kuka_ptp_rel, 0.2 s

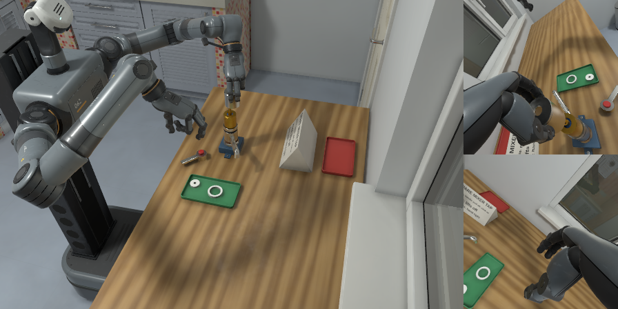R joints 80 74 -39 108 -100 95 -130, 507 -144 355, 0 0 -100, 100 0 0, 64, tips 17 6 124, 27 86 125, 6 86 125, -13 40 67. L joints 54 69 -27 109 103 -79 -18, 559 179 258, 0 0 -100, -38 93 0, 46, tips 17 -15 124, 26 -78 125, 6 -77 125, -13 -41 58. Torso joints 590. Base. Camera 852 -929 1077, -19 69 -70, 97 23 -4

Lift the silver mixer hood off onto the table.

R: PTP_REL {A1 0.00, A2 0.05, A3 0.04, A4 0.08, A5 0.04, A6 0.01, A7 0.04}
R: GRIP(63.9)
L: PTP_REL {A1 3.23, A2 -4.80, A3 -2.74, A4 -8.30, A5 -2.24, A6 -1.28, A7 -4.40}
L: GRIP(31.4)
